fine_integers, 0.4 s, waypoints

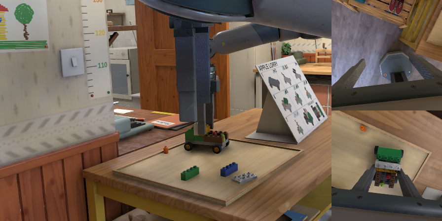R 602 -584 879, 1 0 -100, -21 -98 0, 63. L 514 89 1090, 0 0 -100, 0 -100 0, 128. Base. Camera 404 717 1212, 24 -95 -20, -97 -24 -5
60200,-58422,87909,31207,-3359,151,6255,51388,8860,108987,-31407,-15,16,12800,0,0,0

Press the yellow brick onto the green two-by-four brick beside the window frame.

60090,-58392,87812,31278,-3371,-89,7655,51527,8735,108971,-31407,-16,13,12800,-5,-8,-1
